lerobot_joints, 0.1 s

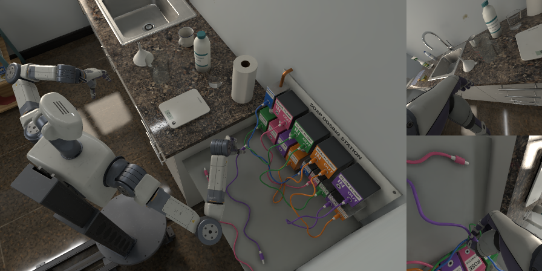R joints -11 66 21 120 58 -78 -78, 469 -501 116, 51 -65 -57, 27 75 -61, 3, tips 18 35 124, 16 60 126, 7 45 63, -10 43 56, -22 42 51. L joints 93 60 -60 140 79 -103 75, 402 199 272, 0 0 -100, -100 0 0, 96, tips 15 12 123, 21 -106 124, 4 -106 125, -13 -107 122, -28 -104 102. Torso joints 633. Base. Camera -152 -688 1375, 42 26 -87, 47 -88 -4
{"right_j1.pos": -11.0, "right_j2.pos": 66.0, "right_j3.pos": 21.3, "right_j4.pos": 120.0, "right_j5.pos": 58.0, "right_j6.pos": -77.9, "right_j7.pos": -78.4, "right_grip.pos": 3, "right_thumb_x.pos": 17.7, "right_thumb_y.pos": 34.8, "right_thumb_z.pos": 124.4, "right_index_x.pos": 15.9, "right_index_y.pos": 59.8, "right_index_z.pos": 125.5, "right_middle_x.pos": 6.8, "right_middle_y.pos": 45.0, "right_middle_z.pos": 62.6, "right_ring_x.pos": -10.1, "right_ring_y.pos": 43.0, "right_ring_z.pos": 55.8, "right_little_x.pos": -22.0, "right_little_y.pos": 41.8, "right_little_z.pos": 50.7, "left_j1.pos": 93.0, "left_j2.pos": 59.8, "left_j3.pos": -59.8, "left_j4.pos": 140.0, "left_j5.pos": 79.4, "left_j6.pos": -102.5, "left_j7.pos": 74.6, "left_grip.pos": 100, "left_thumb_x.pos": 15.1, "left_thumb_y.pos": 12.0, "left_thumb_z.pos": 123.1, "left_index_x.pos": 21.1, "left_index_y.pos": -105.7, "left_index_z.pos": 124.2, "left_middle_x.pos": 4.0, "left_middle_y.pos": -106.2, "left_middle_z.pos": 125.3, "left_ring_x.pos": -12.5, "left_ring_y.pos": -106.9, "left_ring_z.pos": 121.5, "left_little_x.pos": -28.1, "left_little_y.pos": -104.4, "left_little_z.pos": 102.2, "t1.pos": 632.7, "forward.pos": 0.0, "left.pos": 0.0, "turn_left.pos": 0.0}

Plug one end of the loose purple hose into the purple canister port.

{"right_j1.pos": -3.4, "right_j2.pos": 71.5, "right_j3.pos": 12.2, "right_j4.pos": 115.2, "right_j5.pos": 52.1, "right_j6.pos": -78.1, "right_j7.pos": -70.0, "right_grip.pos": 0, "right_thumb_x.pos": 17.0, "right_thumb_y.pos": 45.7, "right_thumb_z.pos": 120.2, "right_index_x.pos": 17.6, "right_index_y.pos": 49.5, "right_index_z.pos": 122.4, "right_middle_x.pos": 6.8, "right_middle_y.pos": 45.1, "right_middle_z.pos": 62.6, "right_ring_x.pos": -10.4, "right_ring_y.pos": 42.7, "right_ring_z.pos": 55.9, "right_little_x.pos": -21.3, "right_little_y.pos": 41.2, "right_little_z.pos": 51.1, "left_j1.pos": 93.0, "left_j2.pos": 59.7, "left_j3.pos": -59.8, "left_j4.pos": 139.9, "left_j5.pos": 79.3, "left_j6.pos": -102.5, "left_j7.pos": 74.6, "left_grip.pos": 100, "left_thumb_x.pos": 15.1, "left_thumb_y.pos": 12.0, "left_thumb_z.pos": 123.1, "left_index_x.pos": 21.1, "left_index_y.pos": -105.7, "left_index_z.pos": 124.2, "left_middle_x.pos": 4.0, "left_middle_y.pos": -106.2, "left_middle_z.pos": 125.3, "left_ring_x.pos": -12.5, "left_ring_y.pos": -106.9, "left_ring_z.pos": 121.5, "left_little_x.pos": -28.1, "left_little_y.pos": -104.4, "left_little_z.pos": 102.2, "t1.pos": 632.6, "forward.pos": 0.1, "left.pos": 0.0, "turn_left.pos": 0.0}
